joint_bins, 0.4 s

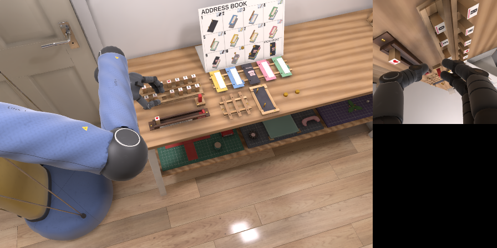R joints 68 20 -106 111 -67 -69 109, 686 39 102, 65 5 -75, 31 89 33, 27, tips 0 -26 176, 15 25 178, -15 24 178. Torso joints 907. Base. Camera 667 -684 1067, 10 50 -86, 98 -22 -2

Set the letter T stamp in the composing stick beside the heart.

123 98 135 95 110 134 136 46 128 128 128 128 128 128 128 128 128 127 128 128 128
